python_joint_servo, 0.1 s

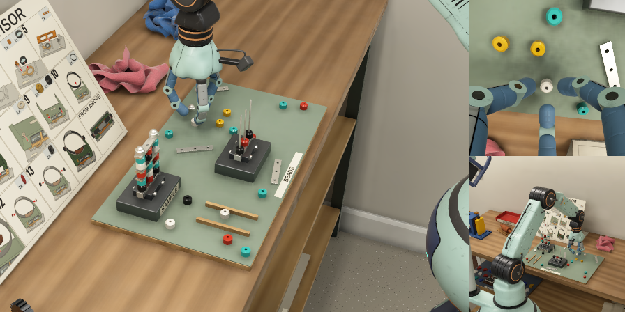R joints 7 38 90 1 46 -75, 535 -65 46, -1 0 -100, 38 92 0, 27, tips 0 -21 146, 18 11 147, -18 11 146. Torso joints 289. Base. Camera 112 955 815, 25 -74 -62, -94 -35 4
arm.servo_j([0.117, 0.662, 1.570, 0.019, 0.797, -1.310])
arm.gripper.move(0.027)
arm.move_thumb(0.000, -0.021, 0.146)
arm.move_index(0.018, 0.011, 0.147)
arm.move_middle(-0.018, 0.011, 0.146)
torso.move(0.289)
base.move(0.000, 0.000, 0.000)

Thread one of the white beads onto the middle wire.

arm.servo_j([0.117, 0.686, 1.574, 0.020, 0.767, -1.311])
arm.move_thumb(0.000, -0.022, 0.146)
arm.move_middle(-0.019, 0.012, 0.147)
